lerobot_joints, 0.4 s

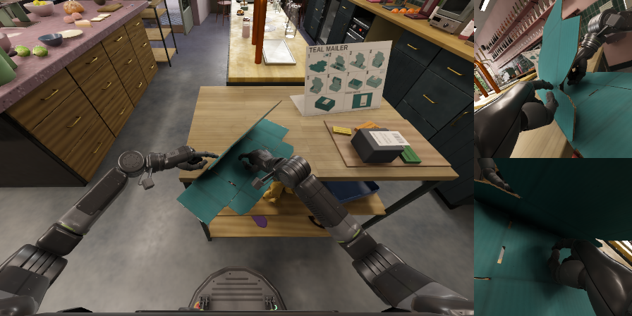R joints 22 23 -35 107 25 -57 13, 485 -52 842, 21 20 -96, 83 48 28, 0, tips 33 78 94, 28 107 122, 5 40 64, -10 37 58, -22 37 54. L joints 24 41 -30 95 104 -46 -50, 469 126 876, 10 -57 -81, -50 67 -54, 0, tips 32 -78 95, 31 -115 119, 6 -40 64, -9 -38 59, -22 -38 55. Torso joints 313. Base. Head 0 49. Camera 80 1 1400, 64 0 -77, 0 -100 0
{"right_j1.pos": 22.5, "right_j2.pos": 22.8, "right_j3.pos": -35.3, "right_j4.pos": 107.5, "right_j5.pos": 25.2, "right_j6.pos": -56.7, "right_j7.pos": 13.4, "right_grip.pos": 0, "right_thumb_x.pos": 32.9, "right_thumb_y.pos": 77.6, "right_thumb_z.pos": 94.3, "right_index_x.pos": 28.1, "right_index_y.pos": 106.9, "right_index_z.pos": 121.6, "right_middle_x.pos": 5.5, "right_middle_y.pos": 40.3, "right_middle_z.pos": 64.0, "right_ring_x.pos": -9.7, "right_ring_y.pos": 37.4, "right_ring_z.pos": 58.4, "right_little_x.pos": -22.0, "right_little_y.pos": 37.1, "right_little_z.pos": 54.4, "left_j1.pos": 23.9, "left_j2.pos": 41.1, "left_j3.pos": -30.0, "left_j4.pos": 94.5, "left_j5.pos": 104.1, "left_j6.pos": -46.3, "left_j7.pos": -50.1, "left_grip.pos": 0, "left_thumb_x.pos": 32.4, "left_thumb_y.pos": -77.8, "left_thumb_z.pos": 94.5, "left_index_x.pos": 30.8, "left_index_y.pos": -115.3, "left_index_z.pos": 119.0, "left_middle_x.pos": 5.5, "left_middle_y.pos": -40.2, "left_middle_z.pos": 64.2, "left_ring_x.pos": -9.5, "left_ring_y.pos": -37.8, "left_ring_z.pos": 59.1, "left_little_x.pos": -22.1, "left_little_y.pos": -37.8, "left_little_z.pos": 54.8, "t1.pos": 312.9, "forward.pos": 0.0, "left.pos": 0.0, "turn_left.pos": 0.0, "pan.pos": 0.0, "tilt.pos": 48.7}

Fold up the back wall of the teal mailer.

{"right_j1.pos": 23.0, "right_j2.pos": 22.5, "right_j3.pos": -36.1, "right_j4.pos": 106.4, "right_j5.pos": 25.5, "right_j6.pos": -58.2, "right_j7.pos": 13.2, "right_grip.pos": 0, "right_thumb_x.pos": 32.9, "right_thumb_y.pos": 77.6, "right_thumb_z.pos": 94.3, "right_index_x.pos": 29.4, "right_index_y.pos": 95.9, "right_index_z.pos": 124.5, "right_middle_x.pos": 5.5, "right_middle_y.pos": 40.3, "right_middle_z.pos": 63.9, "right_ring_x.pos": -9.8, "right_ring_y.pos": 38.2, "right_ring_z.pos": 58.8, "right_little_x.pos": -21.8, "right_little_y.pos": 37.1, "right_little_z.pos": 54.3, "left_j1.pos": 25.9, "left_j2.pos": 42.2, "left_j3.pos": -33.1, "left_j4.pos": 95.6, "left_j5.pos": 100.5, "left_j6.pos": -46.8, "left_j7.pos": -43.4, "left_grip.pos": 0, "left_thumb_x.pos": 32.4, "left_thumb_y.pos": -77.7, "left_thumb_z.pos": 94.5, "left_index_x.pos": 30.2, "left_index_y.pos": -110.0, "left_index_z.pos": 120.9, "left_middle_x.pos": 5.6, "left_middle_y.pos": -40.2, "left_middle_z.pos": 64.1, "left_ring_x.pos": -9.5, "left_ring_y.pos": -37.8, "left_ring_z.pos": 59.0, "left_little_x.pos": -22.0, "left_little_y.pos": -37.9, "left_little_z.pos": 54.9, "t1.pos": 312.4, "forward.pos": -0.1, "left.pos": -0.1, "turn_left.pos": 0.0, "pan.pos": 0.1, "tilt.pos": 48.6}
